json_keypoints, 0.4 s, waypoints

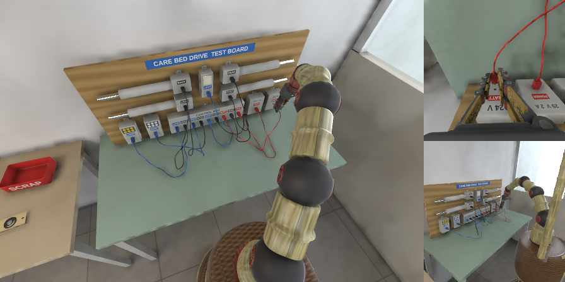R 706 -482 904, 26 0 -97, 0 100 0, 17. Base. Head -19 52. Camera 46 163 1652, 58 -20 -79, -32 -95 0
{"arm": {"points": [674.9, -481.4, 1019.5, 705.9, -500.3, 903.6, 705.9, -463.4, 903.5]}, "base": [0.0, 0.0, 0.000], "head": [-0.331, 0.907]}

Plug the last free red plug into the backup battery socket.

{"arm": {"points": [674.8, -479.9, 1020.4, 705.7, -490.4, 904.5, 705.7, -470.3, 904.4]}, "base": [0.0, -0.1, 0.000], "head": [-0.332, 0.907]}
